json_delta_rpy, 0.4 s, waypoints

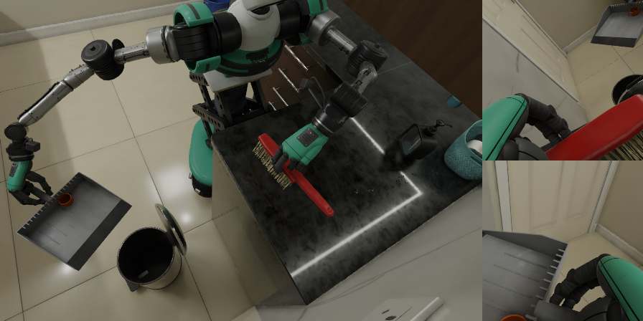R 194 -811 735, 39 23 -89, 55 -83 2, 16, tips 15 30 124, 24 61 125, 7 61 125, -10 43 56, -22 42 50. L 528 -152 1000, 2 -5 -100, -14 99 -6, 30, tips 14 -23 124, 23 -68 125, 6 -68 126, -10 -43 56, -22 -42 51. Camera 735 -469 1573, -39 32 -86, 48 87 11

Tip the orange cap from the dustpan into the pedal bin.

{"right": {"position": {"x": 12.5, "y": 5.3, "z": -33.0}, "rotation": {"roll": -7.7, "pitch": 11.2, "yaw": -0.7}, "grip": 0.02, "thumb": {"thumb_x": 2.9, "thumb_y": 28.0, "thumb_z": -11.0}, "index": {"index_x": -2.1, "index_y": -12.8, "index_z": -4.9}, "middle": {"middle_x": -1.1, "middle_y": -13.2, "middle_z": -6.0}, "ring": {"ring_x": -0.2, "ring_y": 0.3, "ring_z": -0.1}, "little": {"little_x": 0.2, "little_y": 0.0, "little_z": 0.1}}, "left": {"position": {"x": -0.2, "y": 0.5, "z": 1.0}, "grip": 0.15, "thumb": {"thumb_x": 2.0, "thumb_y": -28.9, "thumb_z": -9.7}, "index": {"index_x": -1.8, "index_y": 14.3, "index_z": -4.1}, "middle": {"middle_x": -0.5, "middle_y": 14.6, "middle_z": -5.5}, "ring": {"ring_x": -0.2, "ring_y": -0.3, "ring_z": -0.2}, "little": {"little_x": 0.7, "little_y": 0.9, "little_z": 0.5}}}
